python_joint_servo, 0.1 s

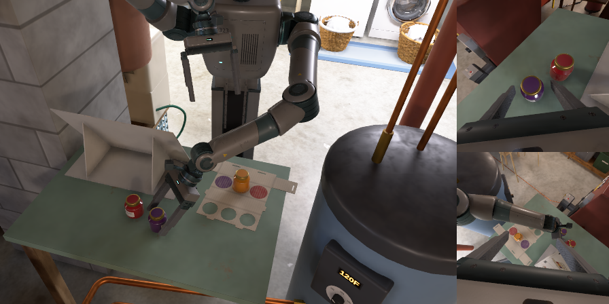R joints 141 30 -114 127 -81 59 72, 525 -64 374, 47 18 -87, 37 -93 0, 128. L joints 85 -2 -109 66 82 -32 -164, 732 -228 34, 32 -55 -77, -86 -51 0, 96. Torso joints 780. Base. Camera 1425 -8 951, -75 -1 -67, -4 100 3
right.servo_j([2.468, 0.521, -1.985, 2.215, -1.411, 1.022, 1.265])
right.gripper.move(0.128)
left.servo_j([1.481, -0.028, -1.901, 1.153, 1.433, -0.558, -2.863])
left.gripper.move(0.096)
torso.move(0.780)
base.move(0.000, 0.000, 0.000)

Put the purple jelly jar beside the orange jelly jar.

left.servo_j([1.475, -0.033, -1.903, 1.145, 1.426, -0.553, -2.860])
